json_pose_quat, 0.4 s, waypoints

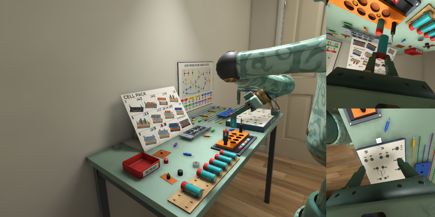R 422 -302 154, 0 0 -100, 99 -12 0, 92. L 418 23 168, 79 11 -61, -13 99 1, 25. Base. Camera 223 840 388, 57 -79 -22, -82 -57 -5
{"right": {"position": [0.422, -0.302, 0.154], "rotation": [0.002, 0.747, 0.665, 0.001], "gripper": 0.092}, "left": {"position": [0.418, 0.023, 0.168], "rotation": [0.441, -0.055, 0.895, 0.034], "gripper": 0.025}, "base": [0.000, 0.000, 0.000]}

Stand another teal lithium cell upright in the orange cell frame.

{"left": {"position": [0.416, 0.015, 0.113], "rotation": [0.453, -0.058, 0.889, 0.032], "gripper": 0.000}}
